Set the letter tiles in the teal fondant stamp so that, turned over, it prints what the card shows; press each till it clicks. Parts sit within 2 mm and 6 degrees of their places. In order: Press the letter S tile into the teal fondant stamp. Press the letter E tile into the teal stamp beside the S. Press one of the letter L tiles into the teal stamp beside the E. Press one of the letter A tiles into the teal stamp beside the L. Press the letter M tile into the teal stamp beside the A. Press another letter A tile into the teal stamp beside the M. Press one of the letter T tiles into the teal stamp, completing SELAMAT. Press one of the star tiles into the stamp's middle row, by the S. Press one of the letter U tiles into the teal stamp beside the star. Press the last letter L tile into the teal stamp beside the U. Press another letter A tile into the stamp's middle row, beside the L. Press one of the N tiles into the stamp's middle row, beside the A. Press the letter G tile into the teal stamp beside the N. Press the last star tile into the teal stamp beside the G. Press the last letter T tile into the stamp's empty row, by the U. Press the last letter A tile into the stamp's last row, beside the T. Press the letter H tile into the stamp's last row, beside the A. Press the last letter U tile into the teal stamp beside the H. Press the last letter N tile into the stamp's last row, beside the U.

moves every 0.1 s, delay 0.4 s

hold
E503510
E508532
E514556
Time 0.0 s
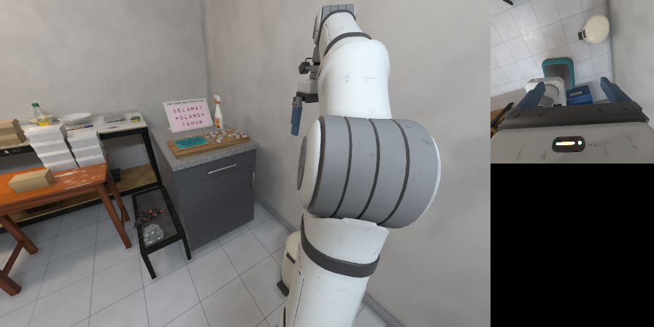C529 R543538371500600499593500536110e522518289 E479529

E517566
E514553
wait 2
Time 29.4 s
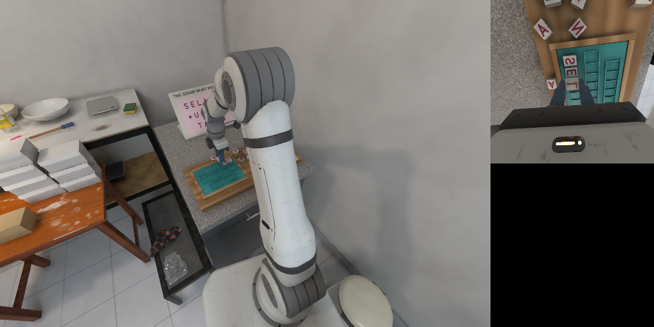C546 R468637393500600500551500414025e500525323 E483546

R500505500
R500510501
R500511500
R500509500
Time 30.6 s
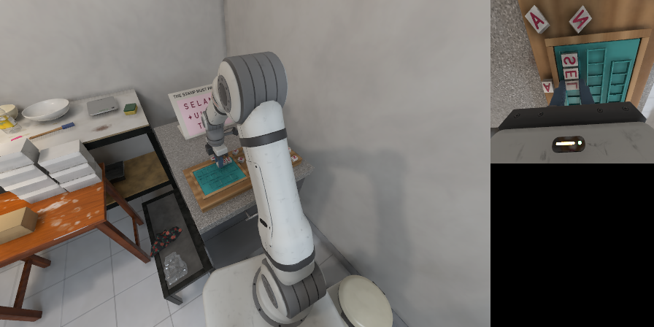C546 R466644394499600500552501415025e498528326 E483546

hold
R500508500
R500512500
R500513500
R500512500
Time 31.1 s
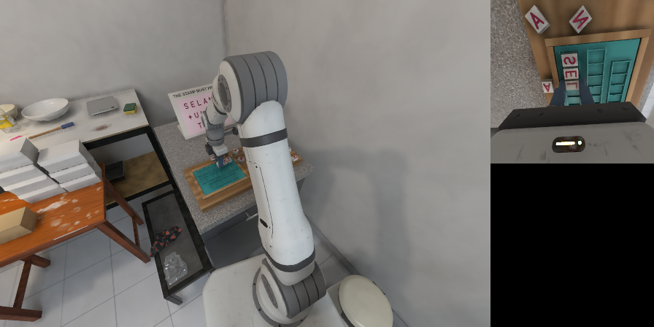C546 R467643393500600500552500415025e499527326 E483546

R500508500
R500503500
R500502500
hold
hold
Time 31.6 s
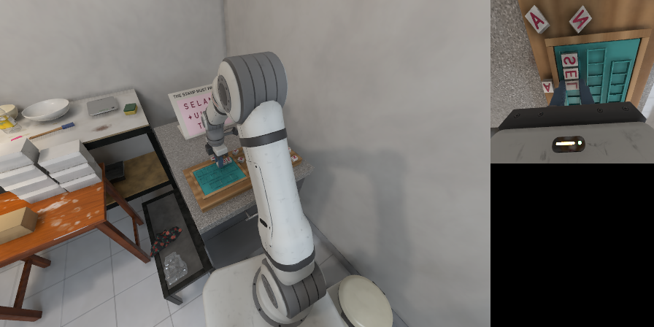C546 R466644394499600500552501415025e498528326 E483546

R500502500500500500510
R500502500500500500509
hold
hold
hold
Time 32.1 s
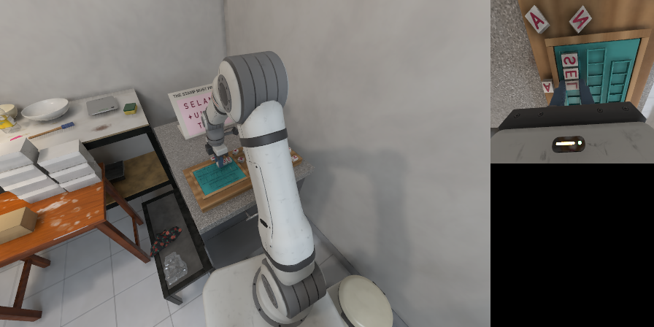C546 R467643393500600500552500415025e499527325 E483546

hold
R500494500
R500484500
R502480502500504500500
R506483508500510500500
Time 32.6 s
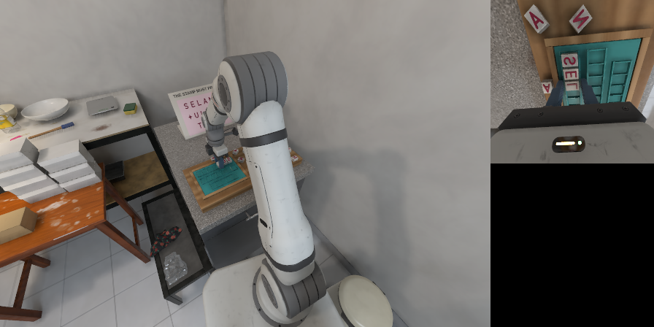C546 R467644393500600500552500415034e499528326 E483546

R512490515499519500500
R518495523499529500500
R521498528500535500500
R522499529500537500500
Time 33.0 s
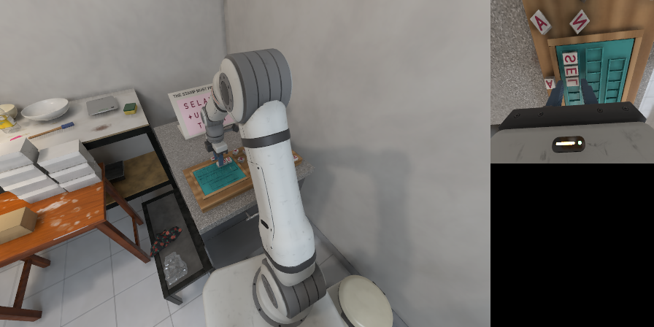C546 R467639393499600500550501414034e500526324 E483546

R522500528500536500500
R521502527500535500500
R517504523500529500500
R512506516500520500500
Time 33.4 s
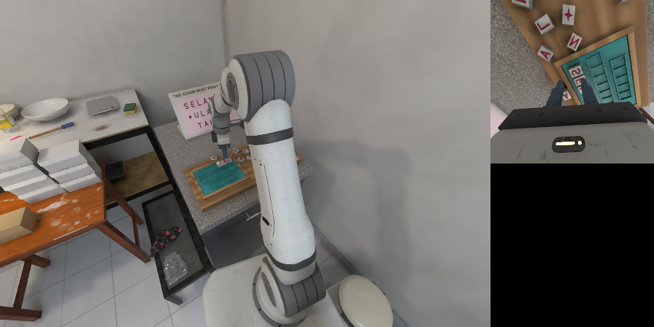C546 R474636402500600500513500401034e502528327 E483546

R507507508501511499500
R502507503
R500505500
R500503500500500500500
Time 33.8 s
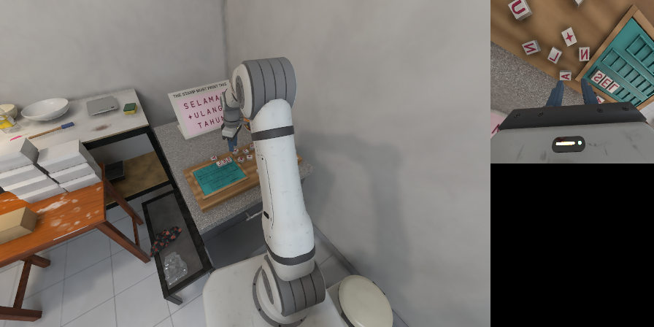C546 R483637414499600499463499407034e505532335 E483546

hold
hold
hold
R500505500
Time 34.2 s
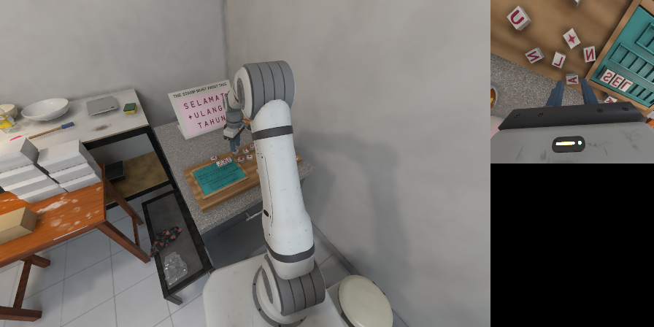C546 R484639416500600500454500411034e506534337 E483546

R499510500
R499513499
R500511499
R501507500
R500503500500500500466
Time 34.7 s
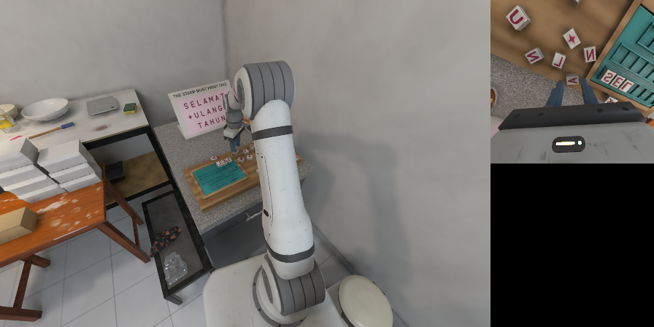C546 R484640416500600500454500411034e505534338 E483546

hold
hold
hold
hold
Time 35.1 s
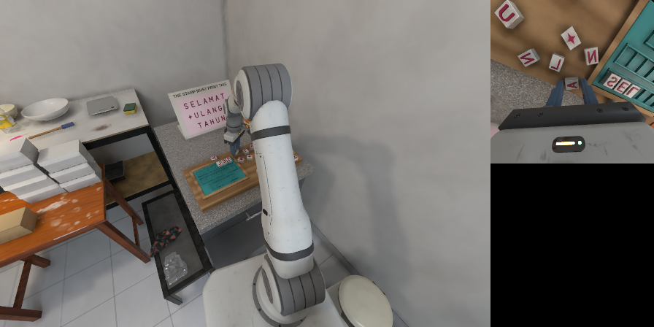C546 R484645416500600500454500411034e505536339 E483546

hold
R500498500
R500489500
R500480499500499500500
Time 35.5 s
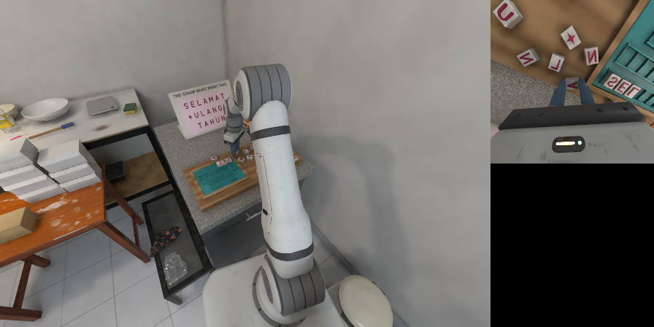C546 R484645416500600500454500411025e505536339 E483546

R496476494500494500500
R489477487500486500500
R481485477500476500500
R475493470500467500500
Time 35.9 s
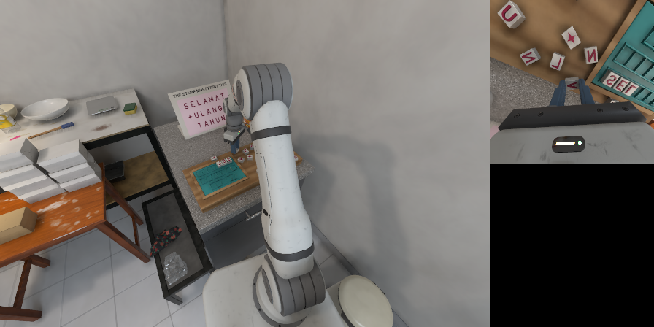C546 R484642416500600500454500411025e505535338 E483546

R472498468499463500500
R472500468499463500500
R473502468500465500500
R475503470500468501500
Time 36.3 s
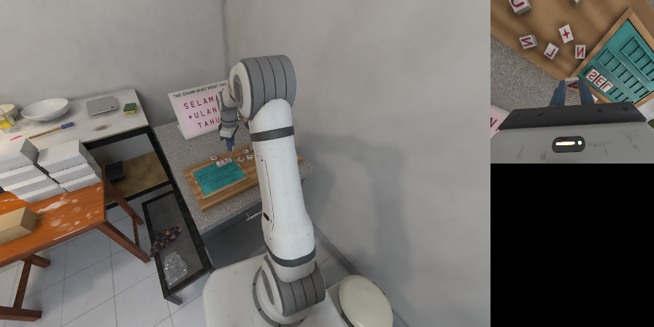C546 R478634409500600500480500402025e504530332 E483546

R481506478499475501500
R488508487499484500500
R495508494500493500500
R498507497
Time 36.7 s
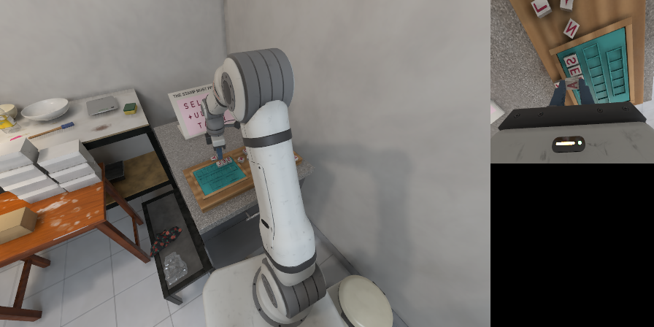C546 R466635395500600500534500406025e500526324 E483546

R500504499
hold
hold
hold
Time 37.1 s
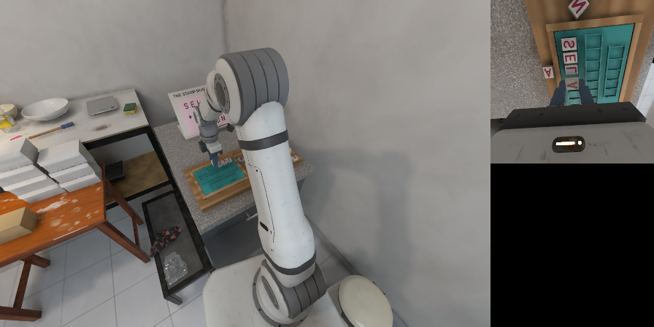C546 R462638390500600500552500415025e498525321 E483546

R500505500
R499510500
R499511500
R500509500
R500510500
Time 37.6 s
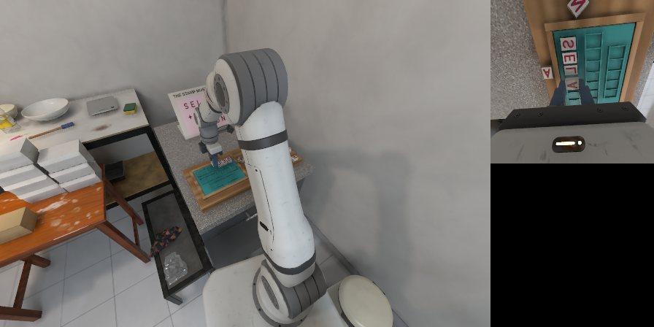C546 R462639390500600500552500414025e498526322 E483546

R500512500
R500513500
R500511500
R500507500
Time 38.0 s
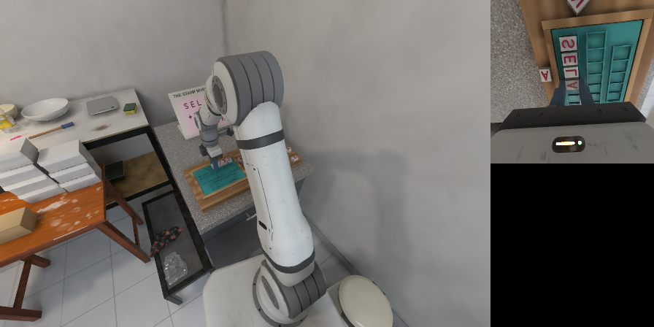C546 R461643390500600500552500414025e497527324 E483546

R500503500
R500502500
hold
hold
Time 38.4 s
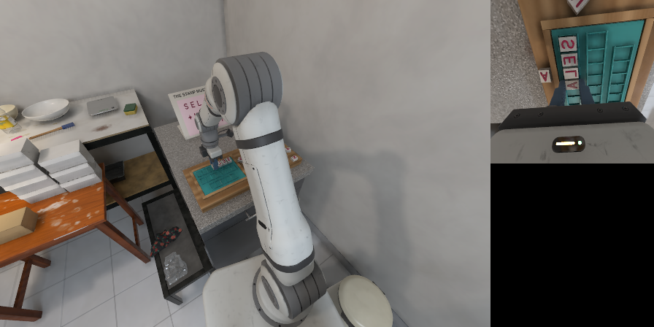C546 R461644390499600500552500414025e496527325 E483546

R500502500500500500510
R500502500500500500509
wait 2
R500494499
R500484500
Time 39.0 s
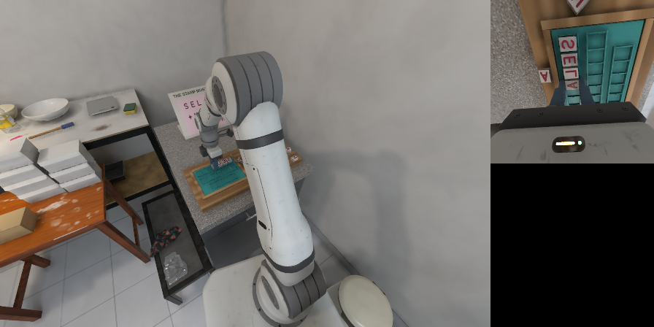C546 R461643390500600500552500414025e496527324 E483546

R504479503500499500500
R513483508
R524490517500499500500
R536493526500498500500
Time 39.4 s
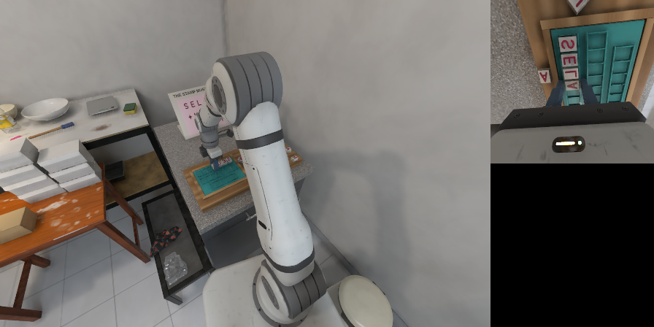C546 R462643390500600500552500414034e497527324 E483546

R543495531500497500500
R546496532500497500500
R545497532500497499500
R545498532500497499500
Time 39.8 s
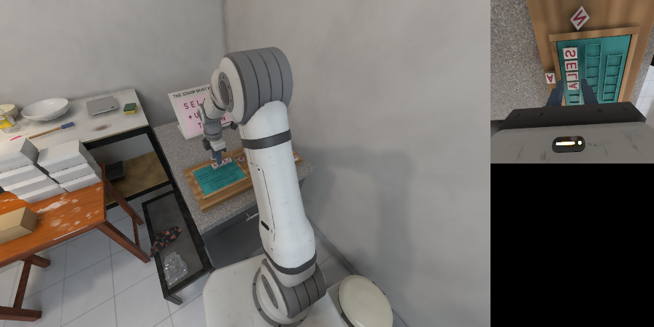C546 R467636394500600500553500415034e500525323 E483546

R545500532500497499500
R545501532501498500500
R545502532501498500500
R546502532501497499500
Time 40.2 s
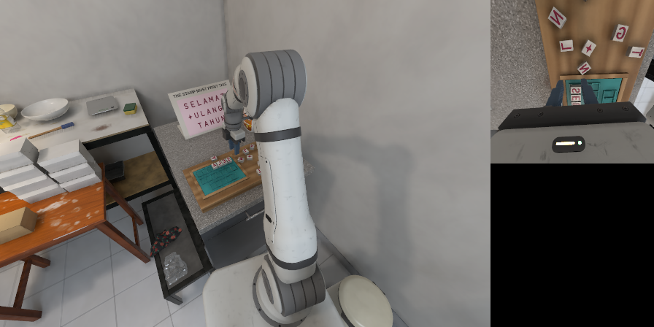C546 R486634407499600499557500417034e507528329 E483546

R545503531500497499500
R542504530500498500500
R535505525500498500500
R524507517501498499500
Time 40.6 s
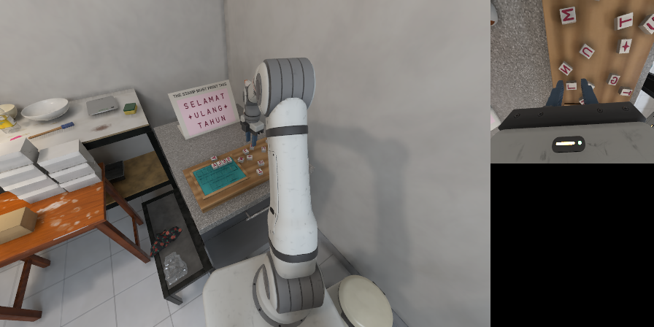C546 R506635421499600500560500420034e515533338 E483546

R513507509
R505507503
R501505501
R500502500
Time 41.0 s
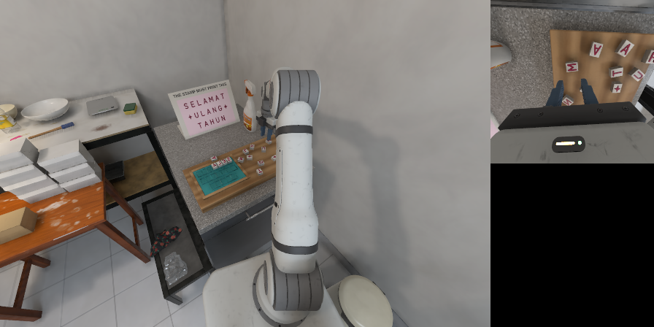C546 R523637433499600499563500422034e523541347 E483546

hold
hold
R500506500
R500512500500499500500
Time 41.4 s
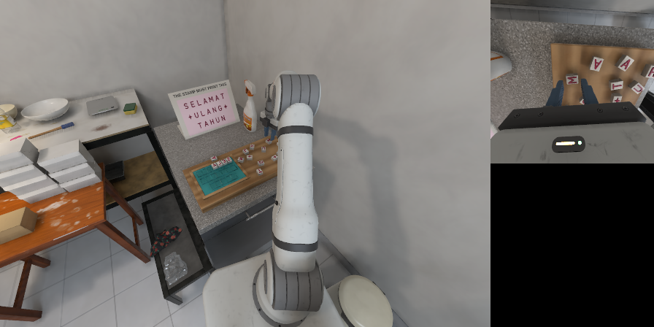C546 R527640436500600500563500423034e524543349 E483546

R500514500
R500511500
R500507499
R500503499500500500466
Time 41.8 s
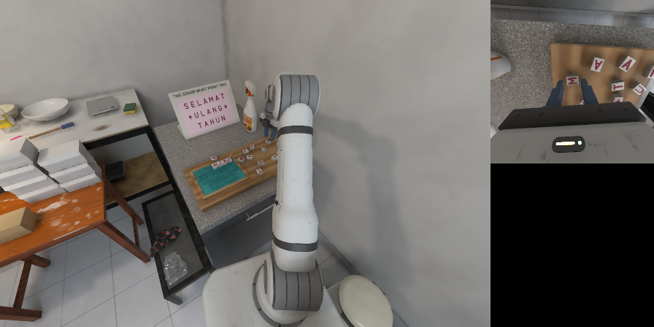C546 R527641436500600500564500423034e524544350 E483546

hold
hold
hold
R500498500
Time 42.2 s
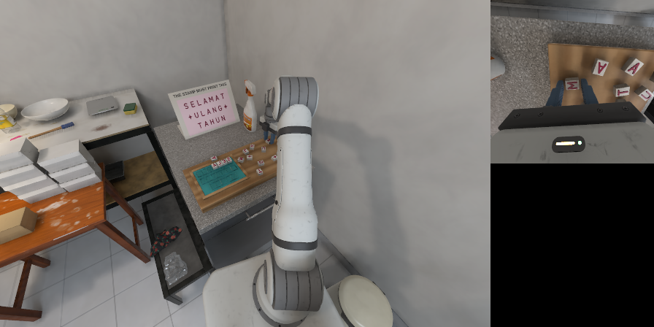C546 R527645436500600500564500423034e524545351 E483546

R500489500
R498479499
R491475493500501500500
R481478487
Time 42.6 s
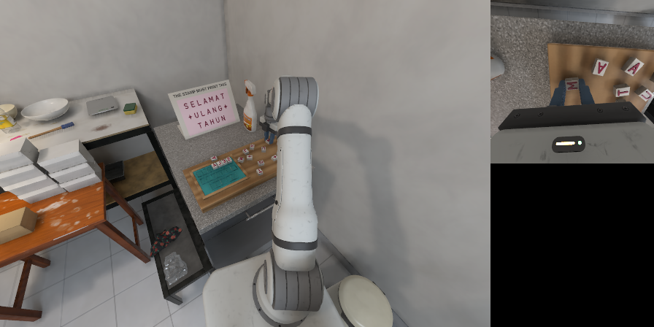C546 R527646436500600500564500423025e524545351 E483546

R468485477500502500500
R457492469499503500500
R452495466499503501500
R451496466500503501500
